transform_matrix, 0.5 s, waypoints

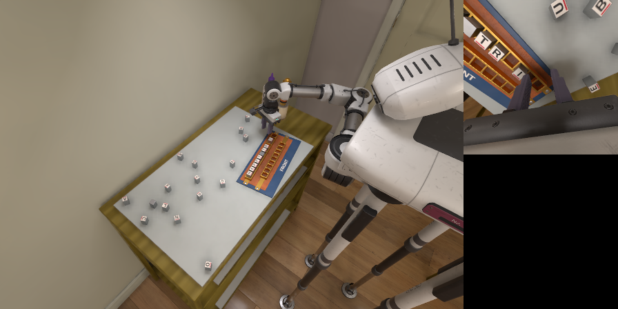R 627 -142 85, 0 0 -100, 95 -31 0, 33. Base. Camera 191 680 967, 40 -51 -76, -78 -63 1
matrix: 0.307 0.952 0.002 0.627 0.952 -0.307 0.000 -0.142 0.000 0.002 -1.000 0.085; gripper: 0.033
base: 0.000 0.000 0.000

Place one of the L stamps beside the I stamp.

matrix: 0.903 0.431 0.006 0.692 0.431 -0.903 0.000 -0.164 0.005 0.003 -1.000 0.086
